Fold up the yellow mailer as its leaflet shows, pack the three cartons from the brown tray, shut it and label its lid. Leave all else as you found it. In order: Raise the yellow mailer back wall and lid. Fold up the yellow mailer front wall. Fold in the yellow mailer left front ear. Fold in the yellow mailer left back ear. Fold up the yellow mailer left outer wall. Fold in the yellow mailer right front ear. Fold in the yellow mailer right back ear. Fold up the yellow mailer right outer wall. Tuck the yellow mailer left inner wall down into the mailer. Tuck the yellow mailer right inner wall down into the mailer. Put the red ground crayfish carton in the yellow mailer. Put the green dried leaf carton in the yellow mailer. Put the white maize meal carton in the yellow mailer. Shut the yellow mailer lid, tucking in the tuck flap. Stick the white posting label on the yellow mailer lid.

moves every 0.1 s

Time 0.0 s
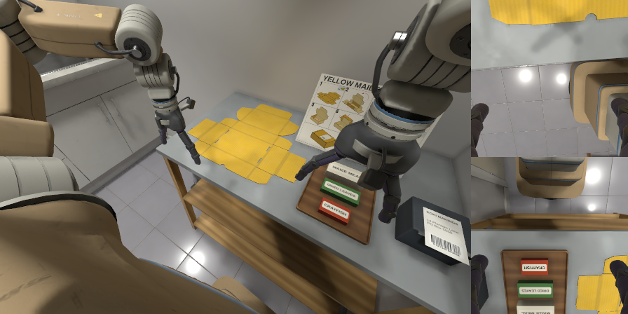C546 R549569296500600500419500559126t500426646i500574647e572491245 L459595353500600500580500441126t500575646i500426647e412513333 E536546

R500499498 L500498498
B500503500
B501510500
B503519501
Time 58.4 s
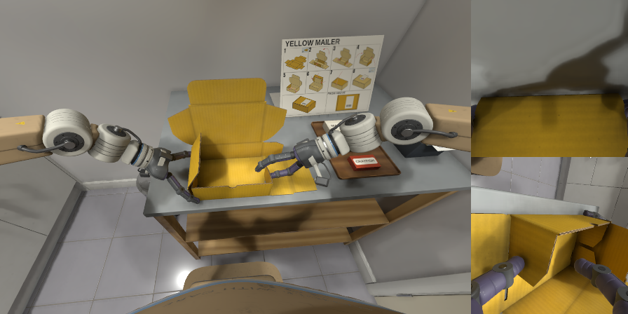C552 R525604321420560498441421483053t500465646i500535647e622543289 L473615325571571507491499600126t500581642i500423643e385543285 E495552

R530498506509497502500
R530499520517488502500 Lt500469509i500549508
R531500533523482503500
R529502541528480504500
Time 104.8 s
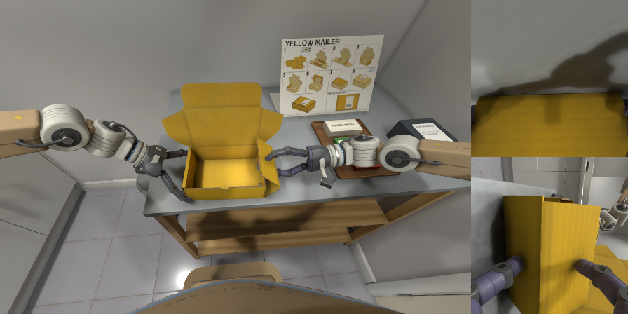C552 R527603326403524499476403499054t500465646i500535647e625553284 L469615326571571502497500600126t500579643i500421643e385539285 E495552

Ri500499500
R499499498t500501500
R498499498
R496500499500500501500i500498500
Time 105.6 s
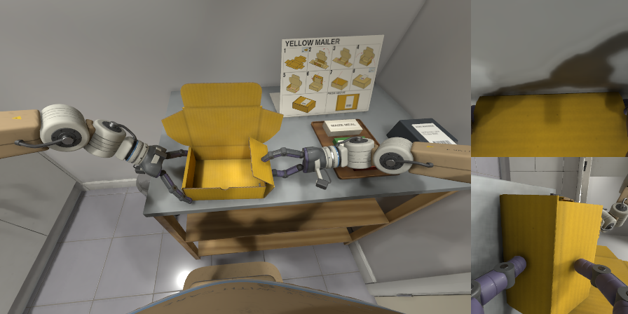C552 R525604326403523499477403499051t500467646i500534647e623555285 L469615326570571502497500600126t500579643i500421642e385539285 E495552

R495498499500500498500t500499501i500501500
R493496499500500489500t500498501i500501500
R491494499500500480500
R493495498500500484500t500498500
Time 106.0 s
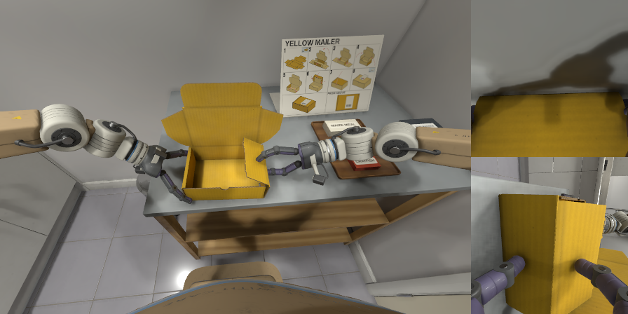C552 R522603326408540499460408499053t500465647i500535647e623549287 L469615326571571502497500600126t500579643i500421643e385539285 E495552

hold
hold
hold
R495496499500500488500e491481512
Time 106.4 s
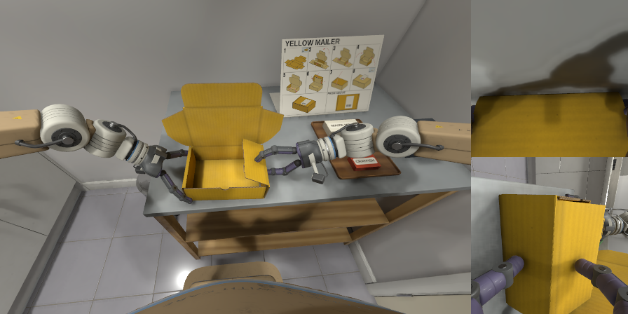C552 R522603326410544499456410500054t500464646i500535647e622547288 L469615326571571502498500600126t500579643i500421642e385539286 E495552

R491495499500500477500
R490495499500500472500t500501499i500499500
R491497498501500470500t500502499
R492500498501500470500
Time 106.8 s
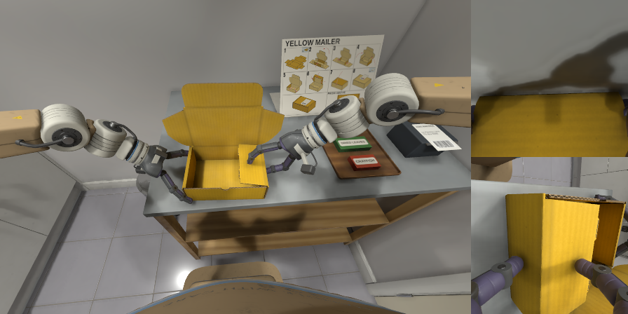C552 R519603325434575499425434499054t500464646i500535647e613533297 L469615326571571502498500600126t500579643i500421642e385539286 E495552

R493504499501500471500t500502500
R495507500501501474500
R497509500501501476500
R498509499500500479500t500499500
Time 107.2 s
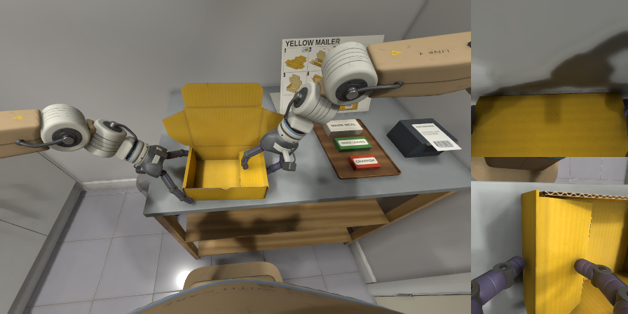C552 R518607326465594500406465499052t500466646i500535646e593522306 L469615326571571502498500600126t500579643i500421643e386539286 E495552

R498508498500500483500t500499500
R500506498501500489500
hold
R501500499
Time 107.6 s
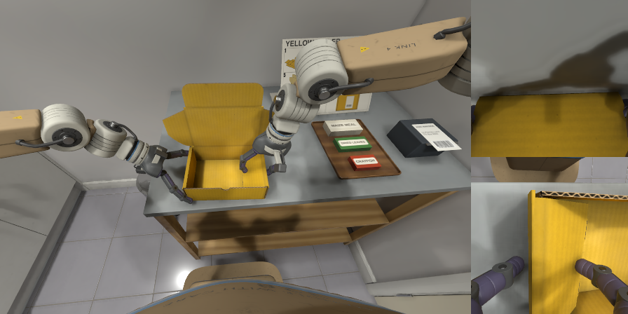C552 R518609326478597500403478499053t500465646i500535646e581520308 L469615326571571502498500600126t500579643i500421643e386539286 E495552

hold
Rt500505500
R502500499500500499500i500500501
R502501499500500498500i500500501
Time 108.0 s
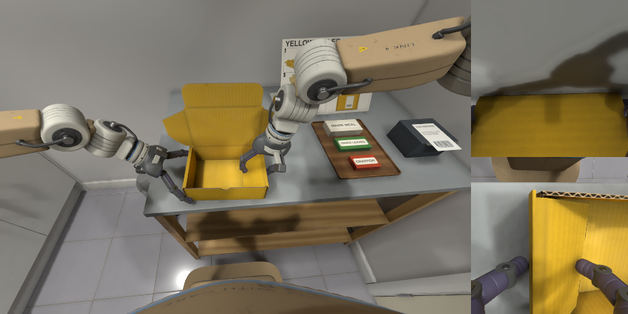C552 R518609326479598500402479499050t500469646i500536647e581520308 L469615326571571502498500600126t500579643i500421643e386539286 E495552

R502502499500500495500t500504500i500499500e487497501
R501504499500500492500t500504500i500499500e478495501
R501504499500500491500t500504500
R501503499500500491500t500504500
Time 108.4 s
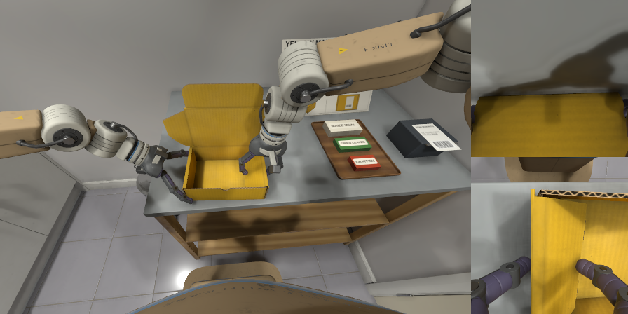C552 R519611326489599500401489499045t500474646i500536647e574518309 L469615326571571502498500600126t500579643i500421643e386540286 E495552

R502503499501500490500t500504500
R501502499501500490500t500504500
R501502499500500490500t500504500
R501502499500500490500t500499500
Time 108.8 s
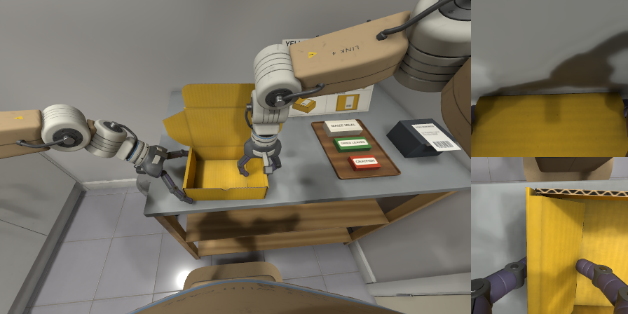C552 R519612326504600500400504499041t500478646i500536647e563517308 L469615326571571502498500600126t500579643i500421643e386540286 E495552

R500502499501500491500t500504499i500490499
R500501498501500493500
R502500498500500494500t500505499
R502499499500500495500t500507498i500491498
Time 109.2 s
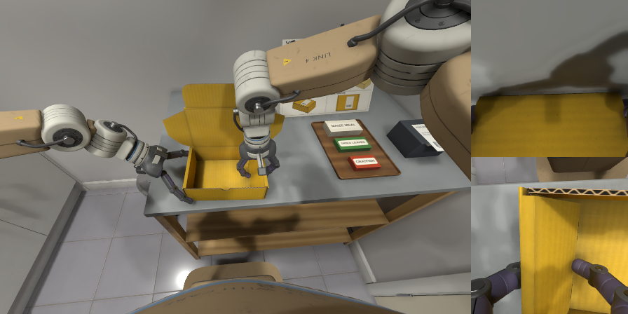C552 R519613326514599500401514499034t500480645i500531646e555518307 L469615326571571502498500600126t500579643i500421642e386540286 E495552

R502499499500500496500t500507498i500490498
R501499499500500497500t500508498i500489498
Rt500508498i500489498
R501499499t500509497i500489497
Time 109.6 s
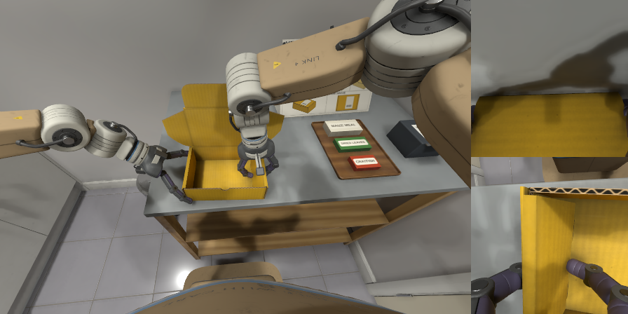C552 R520613326518598500402518499025t500483645i500525646e551518306 L469615326571571502498500600126t500579643i500421642e386540286 E495552

R502499499t500511497i500488497
Rt500512496i500488497
Rt500512496i500486496
R502499499t500513495i500484495
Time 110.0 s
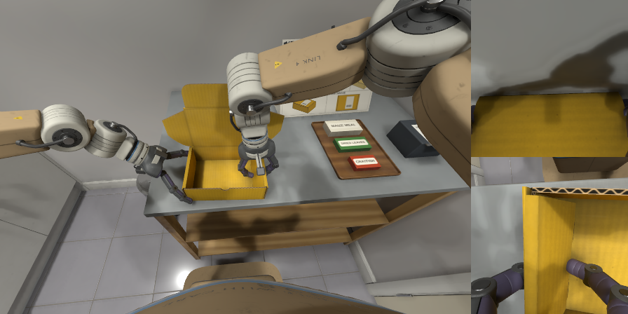C552 R520613326517598500402517499023t500485645i500525646e552518306 L469615326571571502498500600126t500579643i500421642e386540286 E495552

Rt500514495i500482495
R502499499t500514494i500481494 Lt500468508i500550508
Rt500515494i500479494
R502499499501500501500t500515493i500478492
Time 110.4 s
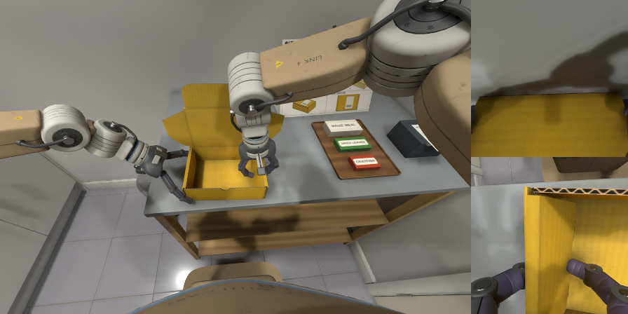C552 R520613326517599500401517499022t500486645i500525646e552518306 L469615326571571502498500600126t500579643i500421643e386540286 E495552

R503499499500500506500
R504500499500500511500t500516492i500476491
R504500499500500514500t500517492i500473490
R503499498500500515500
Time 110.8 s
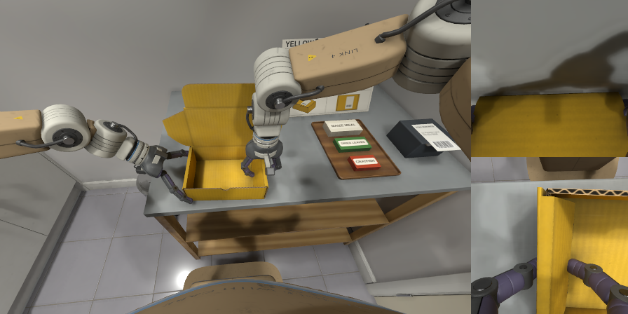C552 R521613326504600500400504499020t500488644i500525646e563518308 L469615326571571502498500600126t500579643i500421643e386540286 E495552

R502499498499500510500t500517493i500471489
Rt500518492i500470488
R500499499500500501500i500469487
Rt500518491i500468486
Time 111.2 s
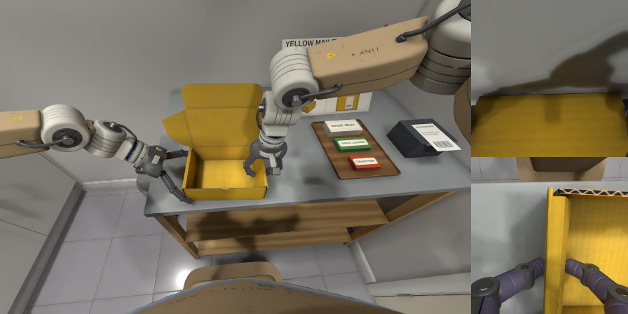C552 R521613326495600500400495499014t500490644i500521646e570519309 L469615326571571502498500600126t500579643i500421642e386540286 E495552

hold
Rt500521490i500470485
Rt500522490
Rt500522488i500476487
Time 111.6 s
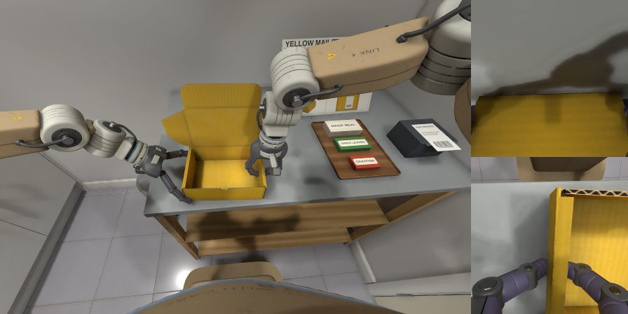C552 R521613326495600500400495499003t500493643i500513644e571519309 L469615326571571502498500600126t500579643i500421642e386539285 E495552

R498498499500500502500t500523487i500474486
R499499499500500507500i500473485
R499499499500500513500
R500498499500500516500e536507498
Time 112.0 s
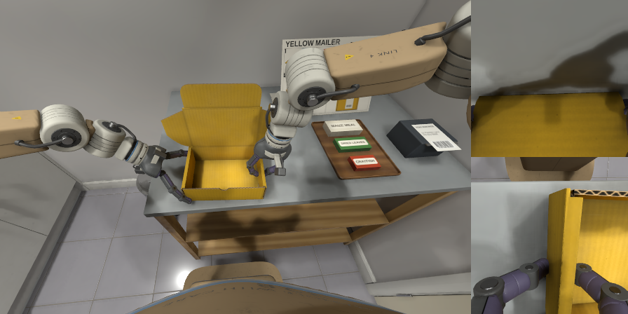C552 R521613326484599500401484500003t500494643i500513644e577520309 L469615326571571502498500600126t500579643i500421642e386539285 E495552

R500499499500500514500
R498499498500499502500
R496499498500499490500t500520488i500471483
R494499498500500483500
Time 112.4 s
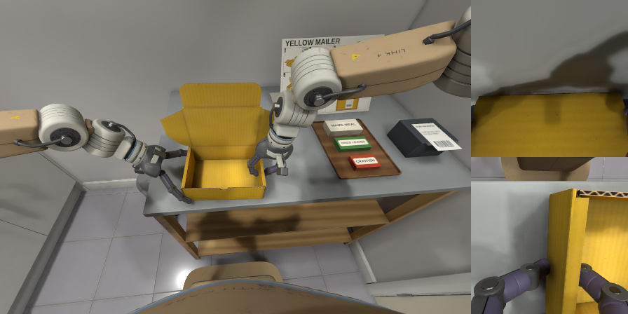C552 R521613326487599500401487499003t500495643i500514644e579520309 L468615326571571502498500600126t500579643i500421642e385539285 E495552

R494499499500500482500
R494500499501500482500
R495500498501500483500
R496499498501500485500t500521488i500473485
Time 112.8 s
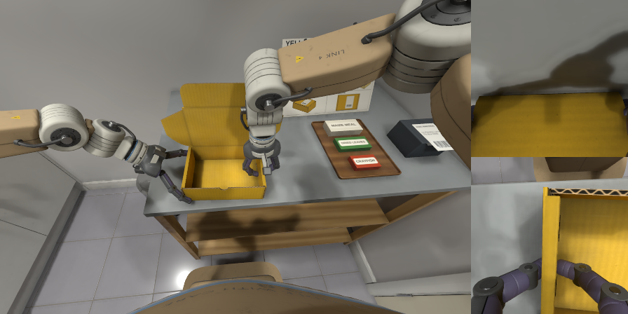C552 R521613326512599500401512499003t500493644i500512643e559518308 L469615326571571502498500600126t500579643i500421642e386539285 E495552

R497499498500499488500
R497499498500499493500t500523486i500474487
hold
hold
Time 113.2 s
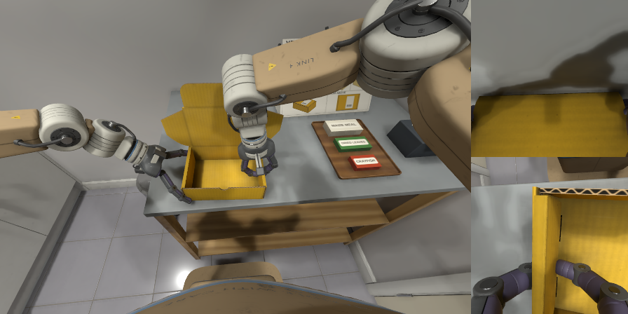C552 R521613326521598500402521499003t500492644i500512643e549518305 L469615326571571502498500600126t500579643i500421642e386539285 E495552

hold
hold
R499500499500500501500
R500500499500500507500t500524485i500476487
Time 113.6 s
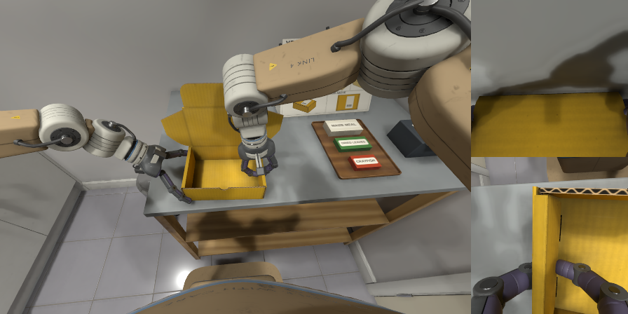C552 R521613326520598500402520499003t500492644i500512643e550518306 L469615326571571502498500600126t500579643i500421642e386539285 E495552

R501499499500500514500
R502499499500500518500
R502499498500500517500
R500499498500500512500
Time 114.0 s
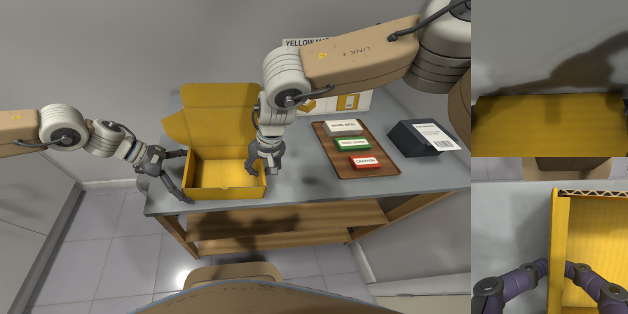C552 R521613326497600500400497499003t500493644i500513644e567518309 L469615326571571502498500600126t500579643i500421642e385539285 E495552

hold
hold
Rt500518490i500480490
Rt500506497i500493497
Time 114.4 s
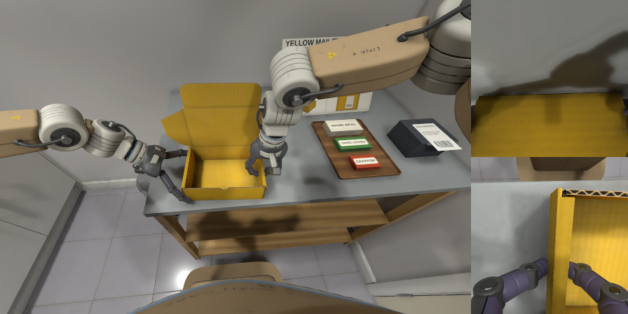C552 R521613326495600500400495499003t500493644i500513644e571519309 L469615326571571502498500600126t500579643i500421642e385539285 E495552

Rt500499500i500501500
Rt500497500i500503500
Rt500496500i500505500
R500499499t500479501i500518502
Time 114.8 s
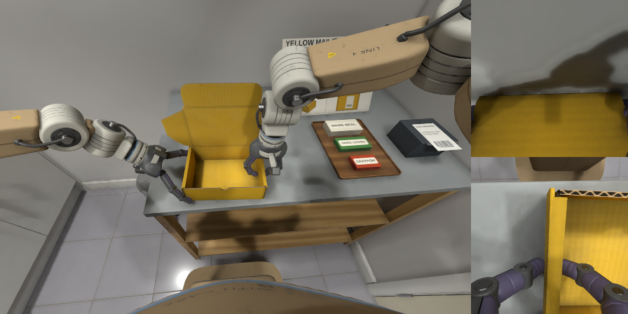C552 R521613326495600500400495499014t500486644i500517644e571519309 L469615326571571502498500600126t500579643i500421642e386539285 E495552

Rt500472500i500518502
Rt500478501
Rt500493501
Rt500501501i500503501
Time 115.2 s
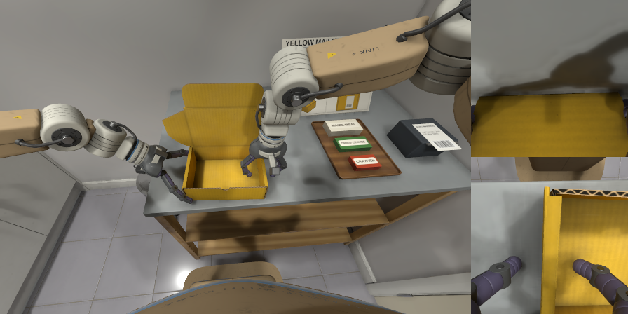C552 R520613326495600500400495499054t500462646i500533646e570519309 L469615326571571502498500600126t500579643i500421642e386539285 E495552

hold
R501499499500500501500
R501498499500500502500t500501500
R502497499500500504500e508499500
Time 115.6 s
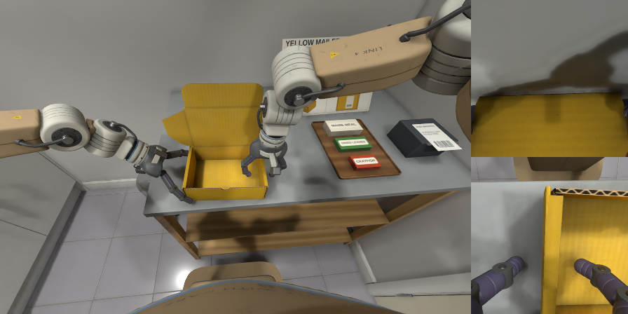C552 R520612326493600500400493499053t500465646i500534647e571519309 L469615326571571502498500600126t500579643i500421642e386539285 E495552

R502494499500500504500e509495499
R502486499500500505500e512493498
R501478498500500505500
R502470499500500504500
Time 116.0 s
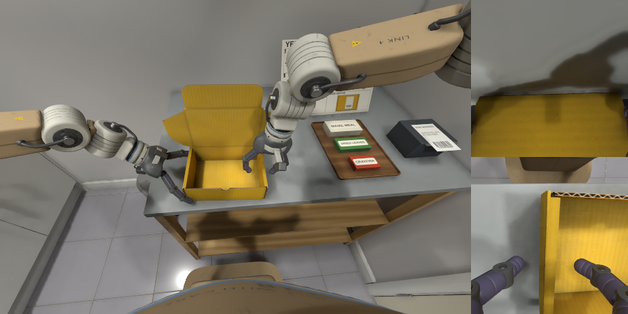C552 R521607326486599500401486499053t500465646i500534647e577516308 L469615326571571502498500600126t500579643i500421642e386540286 E495552

R502468499500498503500
R501473498502487502500
R500482496504473502500
R500485496506462502500
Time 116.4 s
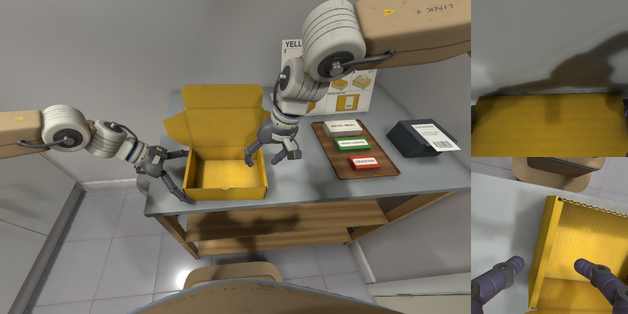C552 R521597325482598500406483472053t500465646i500534647e581510306 L469615326571571502498500600126t500579643i500421642e386540286 E495552

R501486496508455502500e503487494
R501491496509453502500e502488494
R501496496509452502500e500491496
R501499497509452501500e499493497
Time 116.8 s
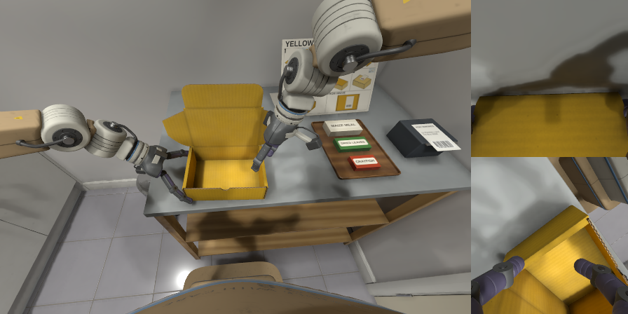C552 R521594324480598500446489417053t500465646i500534647e582505303 L469615326571571502498500600126t500579643i500421642e386540286 E495552

R501500497510453501500
R501500497509458501500
R501499498507466501500
R501499498504480500500
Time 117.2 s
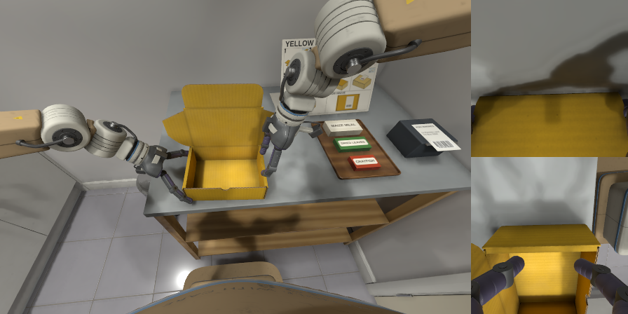C552 R521594323479598499498499400053t500465646i500534647e582503302 L469615326571571502498500600126t500579643i500421642e386540286 E495552

R500499498502493500500
hold
hold
R501499499
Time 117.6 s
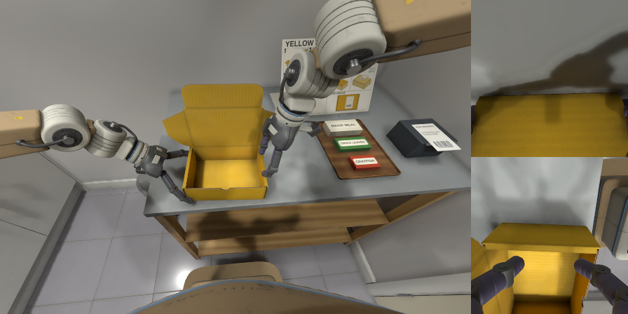C552 R521594323479598500501500400053t500465646i500534647e582502302 L469615326571571502498500600126t500579643i500421643e386540286 E495552

hold
R502499499 Li500551508
R502499499
hold
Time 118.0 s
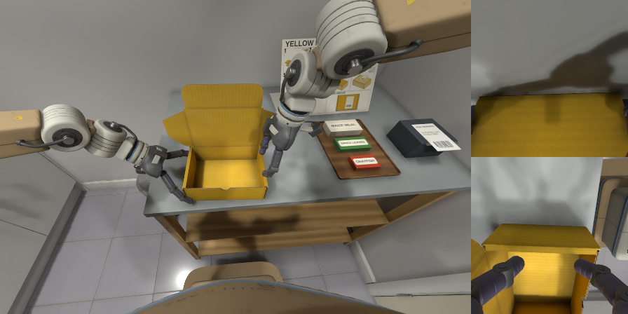C552 R521594323479598500501500400053t500465646i500534647e582502302 L469615326571571502498500600126t500579643i500421643e386540286 E495552

R501499499
hold
hold
R501505498
